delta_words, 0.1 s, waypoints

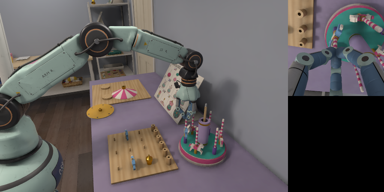R 164 432 697, 0 100 0, 99 1 -12, 0, tips 0 -7 147, 6 4 147, -6 4 147. Base. Camera 616, -2 42 91, 100 5 0

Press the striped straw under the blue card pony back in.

R left 14 up 18 near 2 open 25t500487500i512507500m488507500 B500500500
